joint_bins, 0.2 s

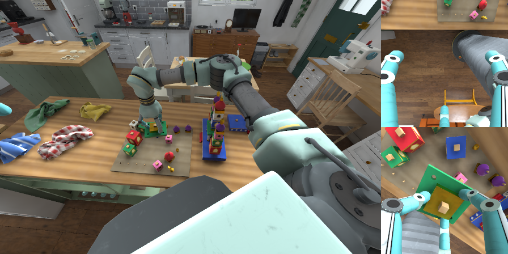R joints 93 18 -99 86 -117 98 -36, 536 -57 200, 0 0 -100, -28 -96 0, 58, tips 0 -35 147, 33 18 150, -32 19 151. L joints 136 49 -94 104 -109 144 -86, 371 261 532, 0 0 -100, 0 -100 0, 142, tips 0 82 147, 71 -41 147, -71 -41 147. Torso joints 498. Base. Head -26 49. Camera 97 -32 669, 58 -29 -76, -44 -90 0

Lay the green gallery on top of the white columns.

143 143 128 140 134 139 122 76 128 128 128 128 128 128 128 128 128 128 128 128 128 128 128 128 255 128 128 128 128 128 128 128 128 128 128 128 128 128 128 128
